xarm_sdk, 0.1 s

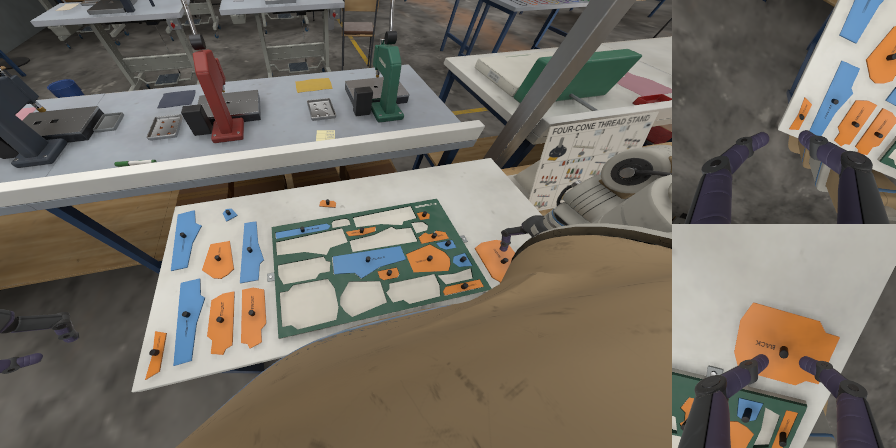R 91 -584 48, 0 0 -100, -100 3 0, 34, tips 0 -26 146, 0 25 146. L 330 363 184, 0 0 -100, 19 -98 0, 33, tips 0 25 146, 0 -25 147. Base. Head -28 56. Camera 78 -34 601, 49 -26 -83, -47 -88 0
right.set_servo_cartesian([90.6, -584.1, 48.3, -180.0, -0.1, -91.5])
right.set_gripper_position(231)
right.move_thumb(0.0, -25.8, 145.7)
right.move_index(0.0, 25.1, 146.1)
left.set_servo_cartesian([330.1, 363.0, 183.7, -180.0, -0.1, 10.9])
left.set_gripper_position(225)
left.move_thumb(0.0, 25.0, 145.6)
left.move_index(0.0, -24.9, 146.7)
base.move(0.0, 0.0, 0.0)
head.move(-27.9, 56.0)

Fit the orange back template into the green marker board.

right.set_servo_cartesian([92.4, -583.0, 47.9, -179.9, -0.2, -91.5])
right.set_gripper_position(235)
right.move_thumb(0.0, -25.3, 145.7)
right.move_index(0.0, 24.8, 146.2)
left.set_servo_cartesian([330.2, 362.8, 183.6, -180.0, -0.1, 10.9])
left.move_thumb(0.0, 25.2, 145.7)
left.move_index(0.0, -25.3, 146.8)
base.move(0.1, 0.0, 0.0)
